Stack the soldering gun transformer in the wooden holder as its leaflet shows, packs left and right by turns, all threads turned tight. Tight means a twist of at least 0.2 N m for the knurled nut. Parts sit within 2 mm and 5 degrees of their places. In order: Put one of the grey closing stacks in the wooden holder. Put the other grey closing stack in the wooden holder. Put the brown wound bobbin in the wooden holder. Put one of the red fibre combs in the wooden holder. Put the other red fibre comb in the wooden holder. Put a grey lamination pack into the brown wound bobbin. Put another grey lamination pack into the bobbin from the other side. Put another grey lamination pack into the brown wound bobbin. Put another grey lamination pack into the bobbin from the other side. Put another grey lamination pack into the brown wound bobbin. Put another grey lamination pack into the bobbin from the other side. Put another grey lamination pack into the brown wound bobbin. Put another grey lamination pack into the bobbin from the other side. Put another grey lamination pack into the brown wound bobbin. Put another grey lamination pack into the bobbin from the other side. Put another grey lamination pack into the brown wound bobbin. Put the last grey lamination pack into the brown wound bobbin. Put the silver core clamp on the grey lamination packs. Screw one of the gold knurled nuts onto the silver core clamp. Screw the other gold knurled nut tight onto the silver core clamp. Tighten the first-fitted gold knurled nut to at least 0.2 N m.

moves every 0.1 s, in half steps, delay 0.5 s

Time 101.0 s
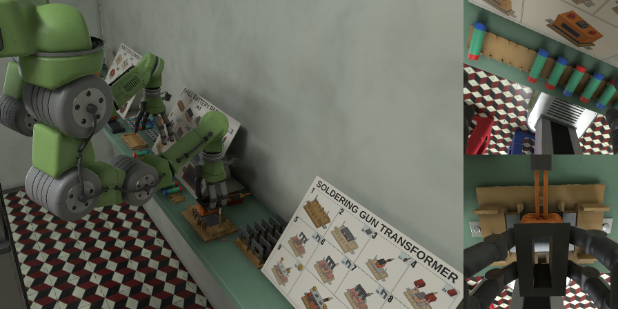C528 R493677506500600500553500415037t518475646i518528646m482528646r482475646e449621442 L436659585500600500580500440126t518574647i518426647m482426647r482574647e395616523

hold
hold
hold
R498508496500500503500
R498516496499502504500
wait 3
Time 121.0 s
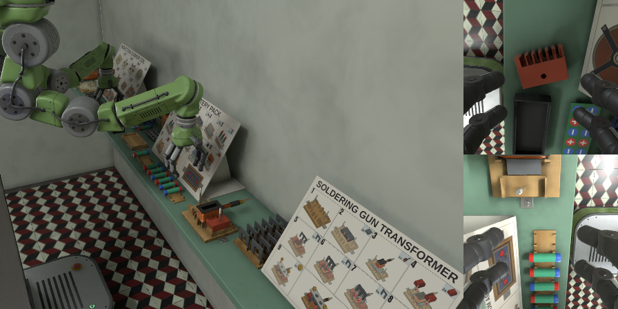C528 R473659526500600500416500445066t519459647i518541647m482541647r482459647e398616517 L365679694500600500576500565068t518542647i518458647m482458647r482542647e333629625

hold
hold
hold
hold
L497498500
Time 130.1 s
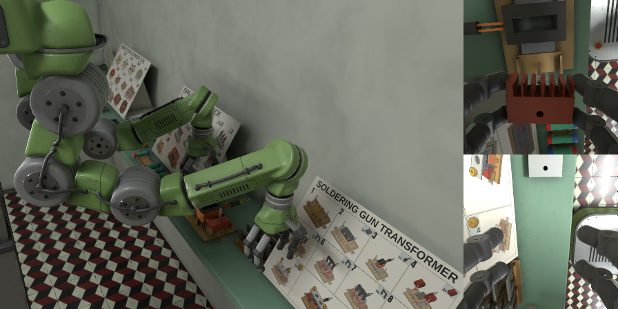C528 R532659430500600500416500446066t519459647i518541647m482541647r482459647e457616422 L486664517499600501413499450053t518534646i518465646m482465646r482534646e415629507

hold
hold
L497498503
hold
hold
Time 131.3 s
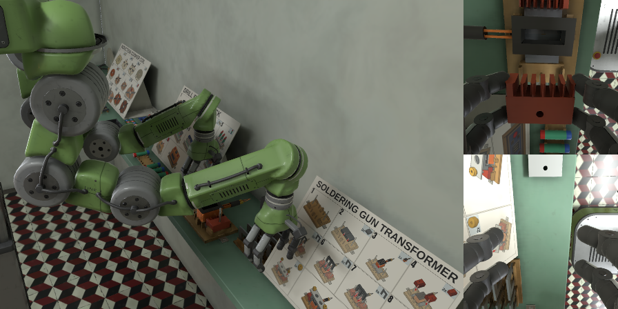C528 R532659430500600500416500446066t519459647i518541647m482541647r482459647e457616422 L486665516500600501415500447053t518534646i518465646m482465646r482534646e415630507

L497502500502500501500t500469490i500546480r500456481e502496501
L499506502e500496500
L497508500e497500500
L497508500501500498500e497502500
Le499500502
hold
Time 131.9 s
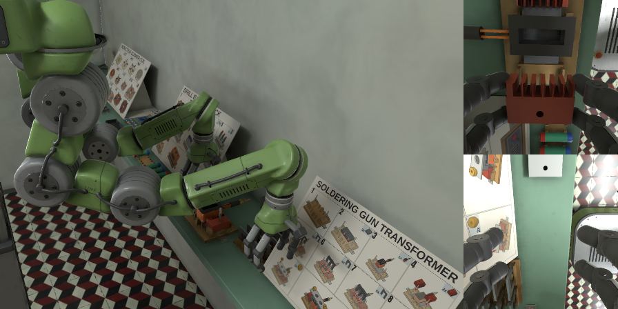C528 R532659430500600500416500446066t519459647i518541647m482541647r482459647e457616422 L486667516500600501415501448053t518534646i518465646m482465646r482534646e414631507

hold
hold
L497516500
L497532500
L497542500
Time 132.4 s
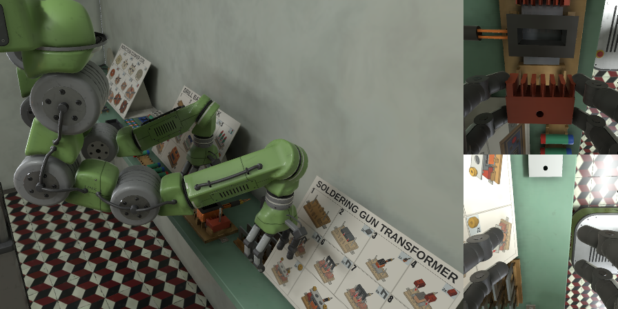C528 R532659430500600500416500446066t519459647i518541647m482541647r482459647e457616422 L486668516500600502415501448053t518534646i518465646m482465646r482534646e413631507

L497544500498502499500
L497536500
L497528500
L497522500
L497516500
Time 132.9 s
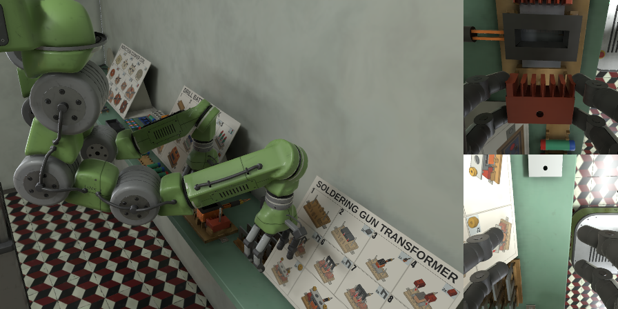C528 R532659430500600500416500446066t519459647i518541647m482541647r482459647e457616422 L486674516500600502415501448053t518534646i518465646m482465646r482534646e412634507

L499508502
hold
hold
Lt500477494i500536488m500536488r500465489
Lt500492499i500513498m500513498r500487498
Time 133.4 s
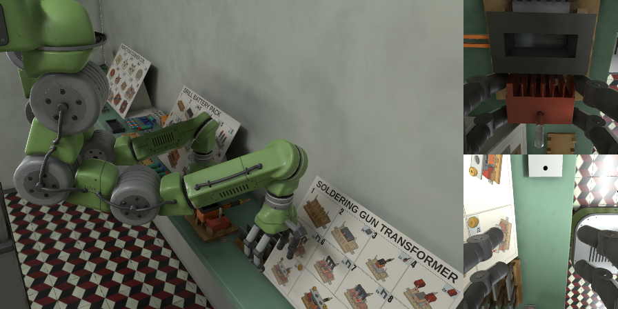C528 R532659430500600500416500446066t519459647i518541647m482541647r482459647e457616422 L486682516500600502414501449053t518534646i518465646m482465646r482534646e411637507

Lt500501500i500499500m500499500r500500501
Lt500501500m500499500r500501500
Lt500501500i500498500m500498500r500501500
Lt500501500i500498500m500498500r500501499
Lt500504500i500496500m500496500r500504500
Lt500504500
Li500498500
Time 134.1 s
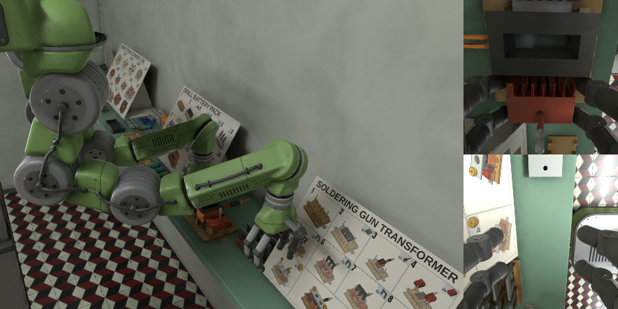C528 R532659430500600500416500446066t519459647i518541647m482541647r482459647e457616422 L486683516501600502414501449057t518537646i518463646m482463646r482537647e411637507

R497498503500504500500t500503500i500497500m500497500r500503500 L496496502
R494502513501520498500t500508500i500492500m500492500r500508500 L492482506
R490506523503540497500t500512500i500488500m500488500r500512500 L486466517
R485510535504562495500t500512500i500488500m500488500r500512500 L468464543
R483512544505576494500t500513500i500488500m500488500r500512500 L448470569
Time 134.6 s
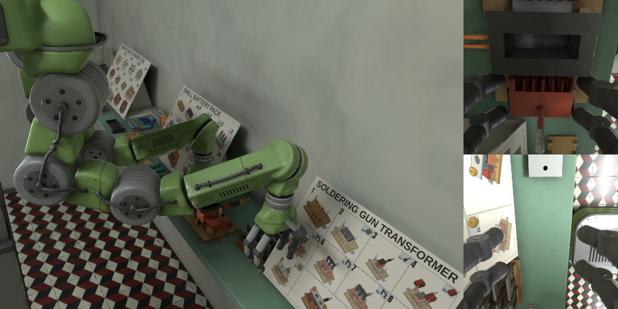C528 R532659430500600500416500446066t519459647i518541647m482541647r482459647e457616422 L486683516501600502414502449065t518541646i518459646m482459646r482541647e411637507

R482512548507580495500t500513500i500487500m500487500r500512500 L439474582
R482512548508582497500t500513500i500487500m500487500r500512500 L438476586
R483514547510582498500t500507500i500494500m500494500r500510500 L438476587
R485514545511582496500t500504500i500494500m500494500r500506500 L438474587
R483514544513582498500t500503499i500496499m500496499r500503499 L439474585500500503500
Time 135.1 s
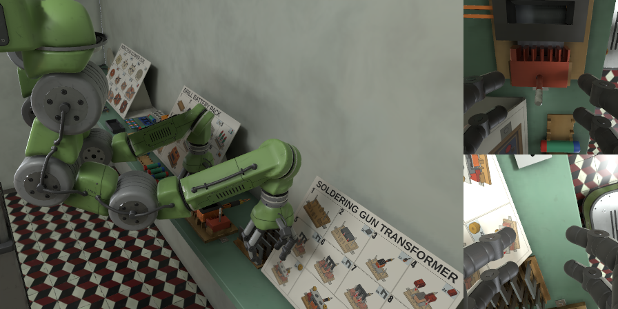C528 R530661437504600502401504486037t519474647i518528647m482527647r482473647e455622423 L480676525501600502414502449065t518541646i518459646m482459646r482541647e407636509

R483514547514582499500t500501500r500502500 L438476584
R483514547514582499500 L436476585
R483514547514582499500i500499500 L438474587
R483514547516582500500 L439474585
R483514547517582502500 L439474585
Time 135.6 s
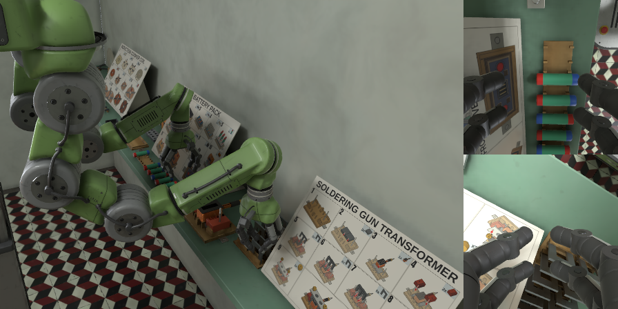C528 R526665450510599506419504559012t519487647i518515647m482515647r482485647e451631425 L463669548501600501414501449066t518541646i518459646m482459646r482541647e399633513

R485514545519582503500t500500499 L438476584499498502500
R483514544521582503500 L440476581
R483514544521582503500 L448478569502500501500
R485514545520580504500 L460480552
R485514545522580506500 L478488528
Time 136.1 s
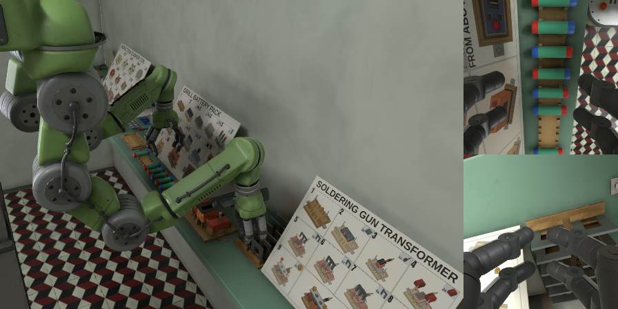C528 R522669463516598509483493598010t519487647i518513646m482513646r482487647e448638426 L447662571501600501414501449066t518541646i518459646m482459646r482541647e396627519

R484512542523578504500 L492496509
R485512535521566503500
R489508528516550503500
R494504513509530502500
R497500503504510501500
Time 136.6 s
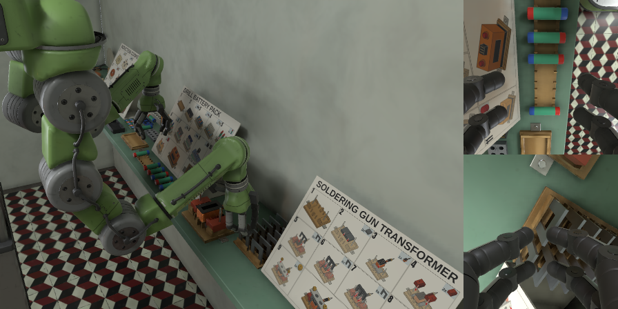C528 R518674476522597513555477580010t519487646i518513646m482513646r482487647e445642428 L435658587500600500414500448066t518541646i518459646m482459646r482541647e395622527

hold
hold
hold
hold
L500498497
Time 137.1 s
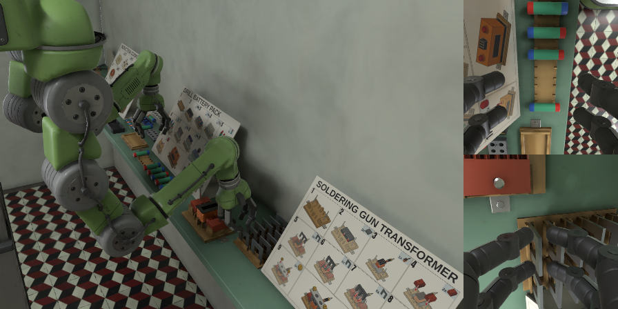C528 R516676482525596515581471550010t519487646i518513646m482513646r482487647e443644428 L435658588500600500414500448066t518541646i518459646m482459646r482541647e395622527

R498500499 L500498494
hold
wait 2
R500512500
R502526501
R502528501
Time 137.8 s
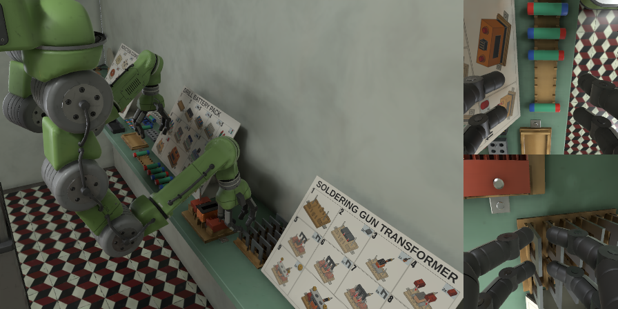C528 R516676482525596516581471551010t519487646i518513646m482513646r482487647e443644428 L435658587500600500414500448066t518541646i518459646m482459646r482541647e395622526

R502524501501502498500t500502500i500498500m500498500r500503500
R500514500t500504500i500495500m500496500r500505500 L498498499
Rr500506499
Rt500504500i500495500m500496500r500506499
Rt500504500i500495500m500496500r500505500
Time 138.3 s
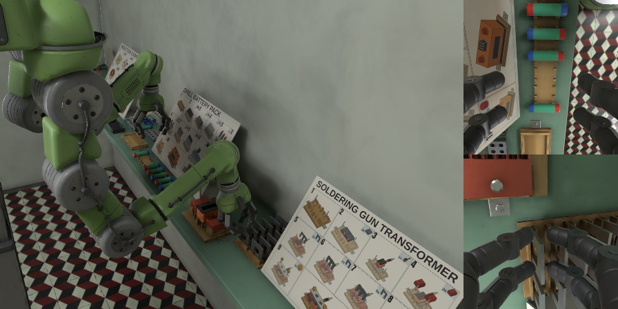C528 R516680483525596516581471551010t519487646i518513646m482513646r482487647e443644428 L435658587500600500414500448066t518541646i518459646m482459646r482541647e395622526

R501500498t500504500m500501500r500499500
Rt499500500i500499499m500498499r500502499
Rt500507496i500487493m500486493r500514493
Rt500518489i500472482m500470483r500529482
Rt500522487i500468479m500467479r500533478
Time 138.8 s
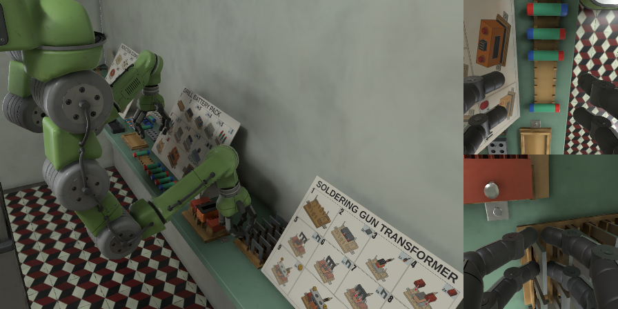C528 R516682483525595516582470550000t519492646i518507647m482510647r482492647e442645427 L435658587500600500414500448066t518541646i518459646m482459646r482541647e395622526

Rt500514492i500478487m500476487r500525486
R498496499t500507496i500488494m500485493r500515493
R500496500t500499499i500499499m500495498r500505498
Rt500499500i500500499m500496499r500504499
hold
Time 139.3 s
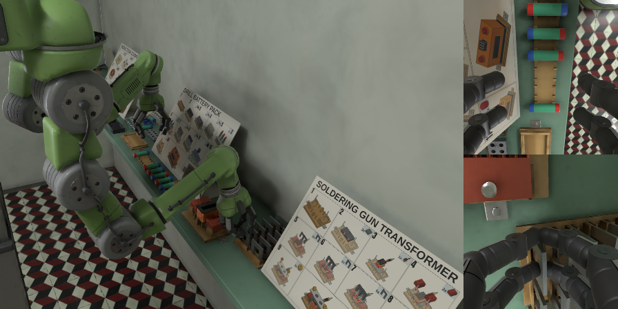C528 R516682483525595516582470550000t518494645i518504645m482508646r482494645e443645427 L435658587500600500414500448066t518541646i518459646m482459646r482541647e395622526

hold
Rt500507496i500490495m500485493r500515493
R500496500494498510500t500519489i500473483m500469481r500531481
R503492500483498525500t500522486i500469478m500464476r500536475
R506484502477500536500t500515492i500478487m500473484r500528484
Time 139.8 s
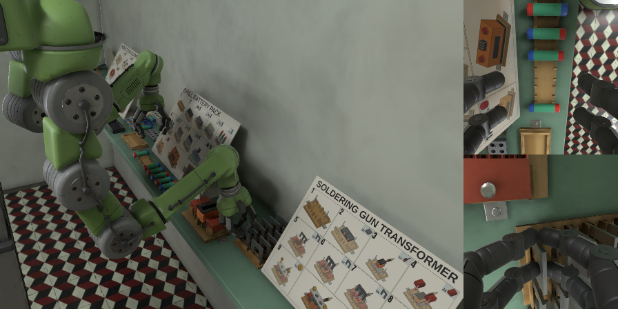C528 R517682483525595516582470550000t518492646i518506645m482509647r482492646e443644427 L435658587500600500414500448066t518541646i518459646m482459646r482541647e395622526

R506476502476502540500t500508496i500488494m500482491r500518491
R501456508484502531500t500501499i500498499m500492496r500509496
R491432516493500515500t500497500i500503501m500497499r500504498
R471424530499500502500i500503501r500505498
R451436550501500498500
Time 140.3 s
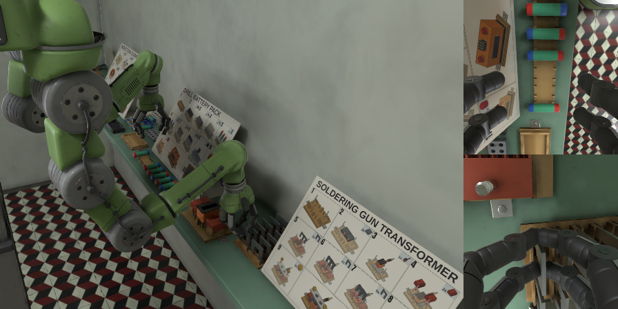C528 R517681483510599506584489553000t518494644i518503644m482508646r482494646e452641434 L435658587500600500414500448066t518541646i518459646m482459646r482541647e395622526

R439456567503500497500t500512494i500484491m500479489r500522488
R437476578503500497500t500524486i500468477m500464475r500537474
R441490576503500497500t500528482i500463470m500458467r500543465
R450496563503500497500t500521487i500470478m500464475r500537473
R466498539t500514492i500478486m500472483r500529482
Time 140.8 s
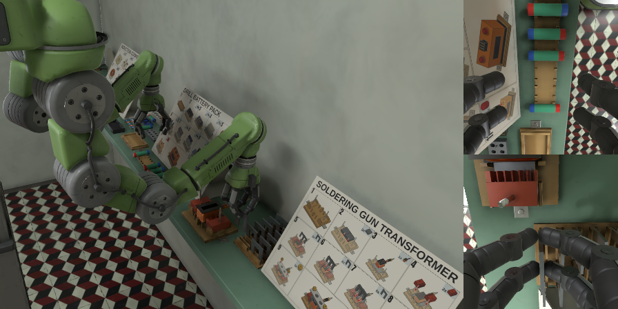C528 R511666490497600498585503552000t518490644i518506645m482509646r482492647e459629443 L435658587500600500414500448066t518541646i518459646m482459646r482541647e395622526

R484498512t500507496i500487493m500480490r500521489
Rt500500499i500497499m500489496r500512495
Rt500495501i500505502m500497499r500504498
R500498497
Rr500505498
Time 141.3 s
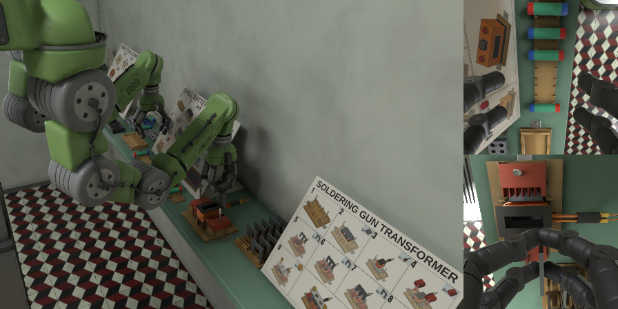C528 R497663508500600499585500552000t518494643i518504643m482507645r482494646e455628450 L435658587500600500414500448066t518541646i518459646m482459646r482541647e395622526

Rt500512494i500483490m500478488r500523487
Rt500525486i500466476m500463474r500538473
Rt500527482i500464470m500458466r500543465
R500500497t500519488i500473480m500465476r500536474
R500508497501498498500t501512493i500481488m500473484r500528483
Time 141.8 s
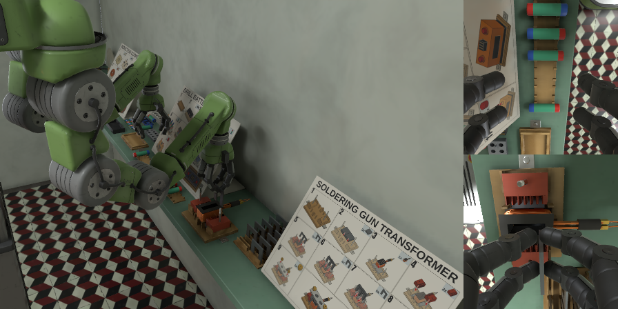C528 R497662508500600500585500552003t518489644i518508645m482509646r482492647e454628450 L435658587500600500414500448066t518541646i518459646m482459646r482541647e395622526

R500516497503498497500t501505497i500489495m500481491r500520490
R498518499t500499500i500499500m500490496r500511495e495514493
R500516500503500497500t500494502i500506503m500497499r500504498e494506495
R501516498502500494500r500504498
R501514498502500494500t500497501
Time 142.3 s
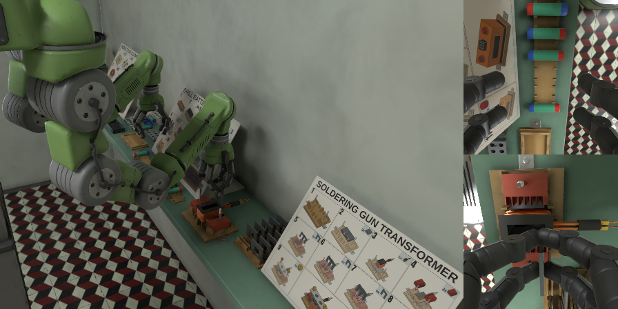C528 R497663508500600500585500553000t518494642i518504642m482507645r482494646e454629450 L435658587500600500414500448066t518541646i518459646m482459646r482541647e395622526

R501512498503500497500t500513494i500483490m500477488r500523487
R501512498t500526485i500466475m500463474r500538473
R501512498501500498500t500528482i500464470m500457466r500543465
R500512497500500500500t500519488i500473481m500465475r500536474
R500510497497500503500t500512493i500481489m500472484r500528483
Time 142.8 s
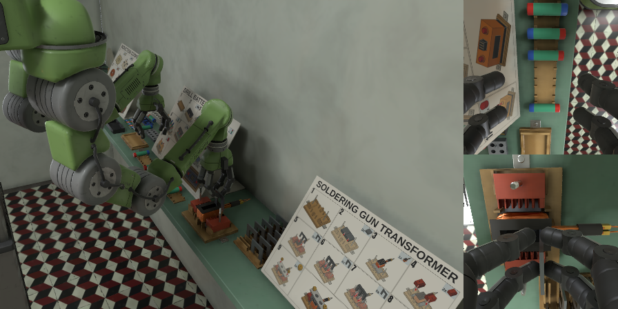C528 R497668508504600502585495553005t518488644i518509645m482509646r482492646e453632448 L435658587500600500414500448066t518541646i518459646m482459646r482541647e395622526

R500508497496500507500t500505497i500490495m500481490r500520490
Rt500498501i500499501m500490496r500510496
Rt500494503i500506504m500497499r500504499
Rt500495502i500506503
hold
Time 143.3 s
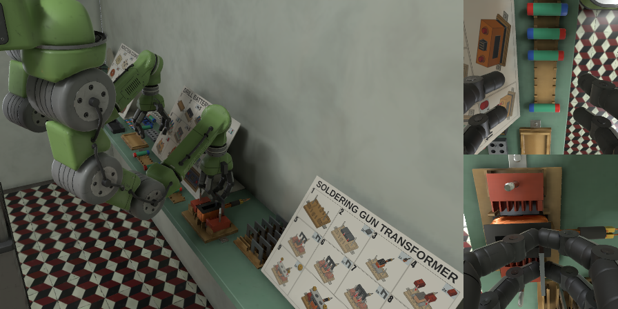C528 R498672508503600502585496553000t518494642i518503642m482508645r482494646e453633448 L435658587500600500414500448066t518541646i518459646m482459646r482541647e395622526

Rt500513493i500483490m500477488r500523487
Rt500526485i500466475m500462474r500537473
Rt500528482i500463470m500457466r500542465
Rt500523485i500468475m500460469r500540468
Rt500519488i500473481m500464475r500536474
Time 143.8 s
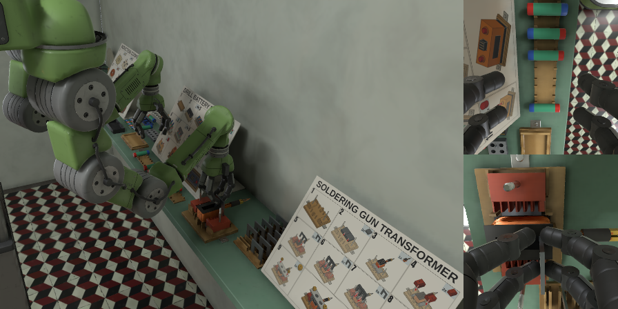C528 R498672508501600501585499553005t518487645i518509645m482509647r482493647e453633448 L435658587500600500414500448066t518541646i518459646m482459646r482541647e395622526

Rt500512492i500481487m500471482r500528481
Rt500499500i500499499m500488494r500511494
Rt500488503i500514505m500503500r500495500
Rt500487504i500517506m500506501r500493501
Rt500491503i500513504m500506501r500493501
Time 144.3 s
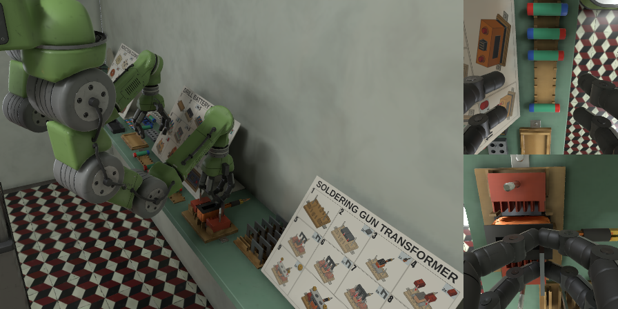C528 R498672508501600501585499553000t518494642i518503642m482508646r482494646e453633448 L435658587500600500414500448066t518541646i518459646m482459646r482541647e395622526

Rt500498502i500505502
Rt500502501i500499500m500501500r500498500
hold
Rt500502500i500497499r500501500
Rt500502500
R500492497
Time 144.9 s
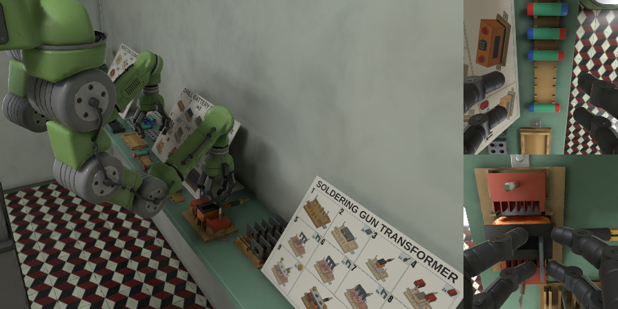C528 R498672508501600501585498553021t518481646i518518647m482513647r482486647e453633448 L435658587500600500414500448066t518541646i518459646m482459646r482541647e395622526

R502470494i500498500
R509452481498500496500t500501500
R527450454499500489500
R540462429499502486500t500501500
R549476416499502483500
R552490413497502482500t500501500i500499500
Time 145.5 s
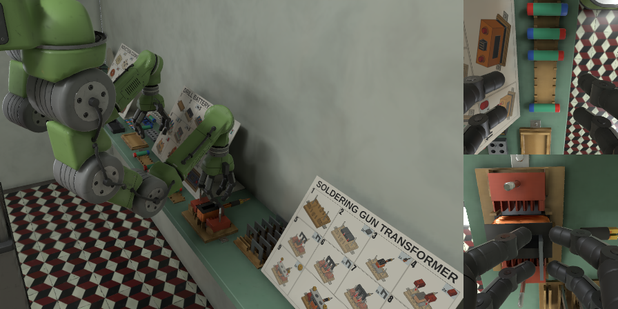C528 R498670508501600501585498553014t518485646i518515647m482513646r482487647e454632448 L435658587500600500414500448066t518541646i518459646m482459646r482541647e395622526

R553498411497502482500
R553502411499502480500
R552506413499504480500
R549516416497504482500
R546534420497502482500
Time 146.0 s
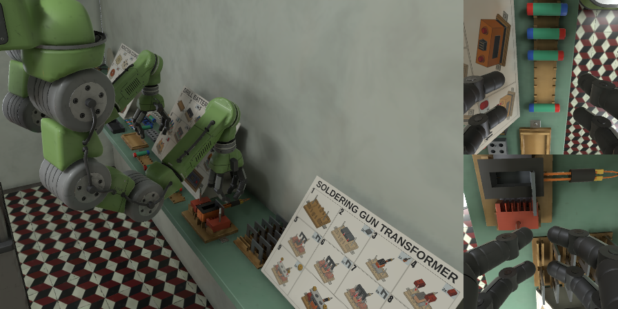C528 R509661491515599500584487552012t518486646i518514647m482513646r482487647e452632440 L435658587500600500414500448066t518541646i518459646m482459646r482541647e395622526

R538548435498502485500
R524556460
R510550482500500494500
R501528496
R498508499
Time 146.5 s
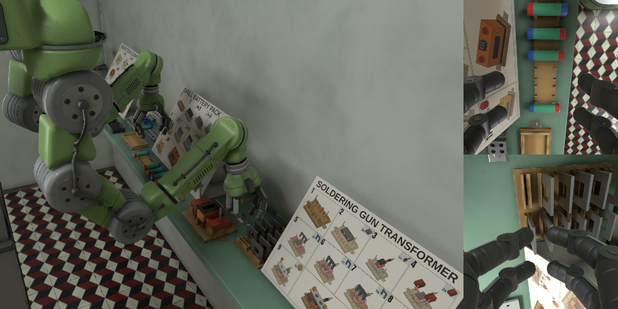C528 R524665468531595499582474550011t518487646i518513647m482513646r482487647e447639429 L435658587500600500414500448066t518541646i518459646m482459646r482541647e395622526

hold
hold
R503512497
R508526494502500501500
R508528494
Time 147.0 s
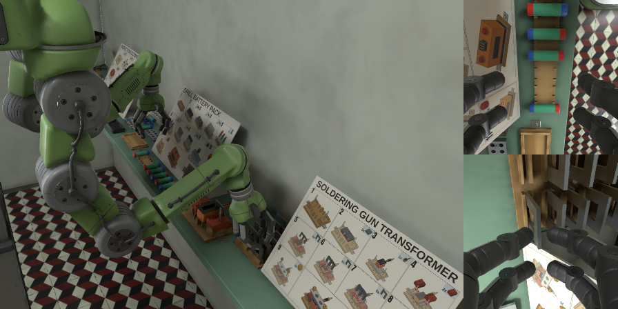C528 R528675462535594498581470550011t518487646i518513647m482513646r482487647e443642426 L435658587500600500414500448066t518541646i518459646m482459646r482541647e395622526

R502524494t500502500i500497500m500498500r500503500
R500514497t500504500i500495500m500496500r500505500
Ri500495500m500496500r500505500
R500500500t500504500i500494500m500495500r500505500
Rt500504500i500494500m500495500r500505500
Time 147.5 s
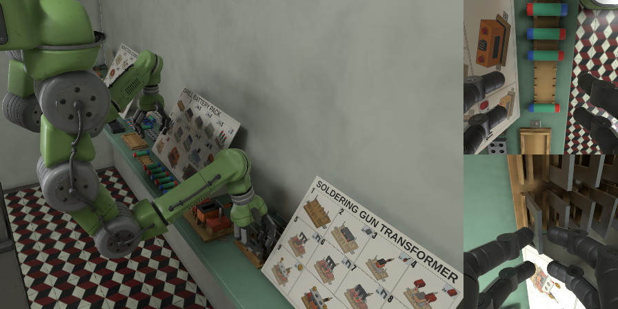C528 R529679462535594499581471550011t518487646i518513647m482513646r482487647e443643426 L435658587500600500414500448066t518541646i518459646m482459646r482541647e395622526

Rt500499500i500499499m500495500
Rt500506498i500489495m500492497r500509496
Rt500518490i500472483m500475485r500526484
Rt500529481i500459469m500462470r500539469
R498498499497500503500t500531478i500457464m500459466r500542465
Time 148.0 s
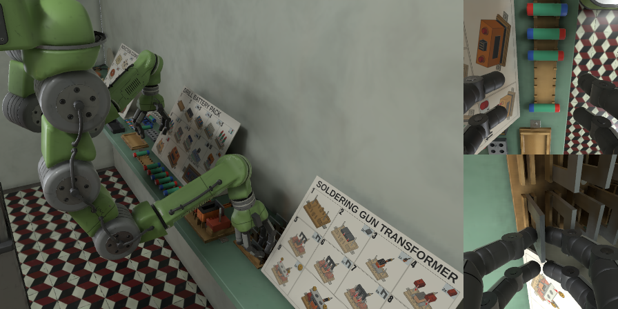C528 R529681462535594499581470550001t518491647i518508648m482508647r482493647e443643425 L435658587500600500414500448066t518541646i518459646m482459646r482541647e395622526

R503494500490500515500t500530479i500457465m500460467
R506488502481500531500t500529481
R506484505477500538500
R505478507478500537500
R499456507486500525500
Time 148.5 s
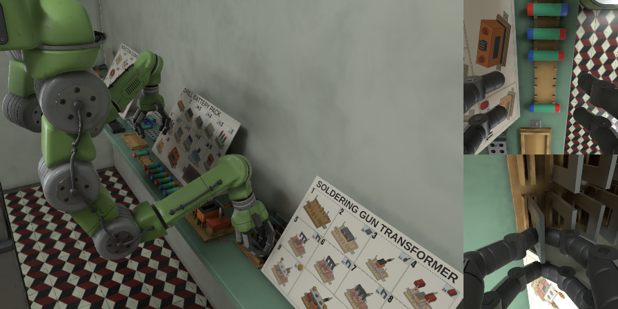C528 R529681462534594498582472550000t518493645i518506646m482505645r482496645e443643426 L435658587500600500414500448066t518541646i518459646m482459646r482541647e395622526

R491434511495500509500
R477424523
R463426539
R452442559501500498500
R445464572
